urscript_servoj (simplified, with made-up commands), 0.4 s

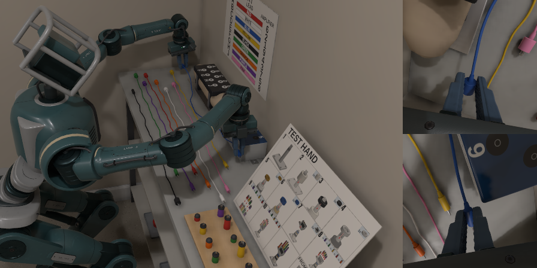R joints 110 31 -100 67 -80 96 -45, 579 -230 63, 7 -8 -99, 98 -17 8, 10. L joints 112 35 -114 37 -75 89 -89, 625 430 66, 14 8 -99, -99 -3 -14, 16. Torso joints 142. Base. Camera -38 -1301 951, 34 76 -56, 93 -38 5
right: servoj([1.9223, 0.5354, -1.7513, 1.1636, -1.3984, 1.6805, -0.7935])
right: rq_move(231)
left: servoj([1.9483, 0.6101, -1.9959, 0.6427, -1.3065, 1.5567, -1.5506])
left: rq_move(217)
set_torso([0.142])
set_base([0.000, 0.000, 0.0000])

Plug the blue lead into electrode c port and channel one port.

right: servoj([1.9600, 0.5798, -1.6626, 1.2538, -1.3839, 1.5373, -0.5453])
right: rq_move(255)
left: servoj([2.0212, 0.6896, -1.8984, 0.7590, -1.2184, 1.5021, -1.3092])
left: rq_move(254)
set_base([0.000, 0.000, 0.0001])
